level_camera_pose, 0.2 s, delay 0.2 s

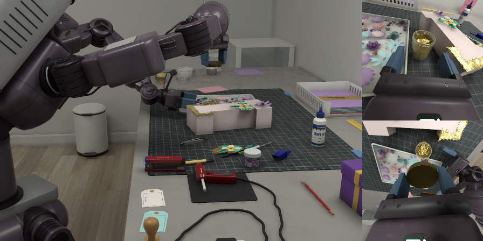R 121 285 1588, -1 100 0, -88 -1 -48, 66. L 42 446 1597, 98 15 -9, -9 0 -100, 76. Camera 514, 0 31 95, 100 1 0
R530571647499600500412499452066 L510612649598515491491500400076

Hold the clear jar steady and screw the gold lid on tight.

R530572647499600500477500403057 L510612649598515492492500400076
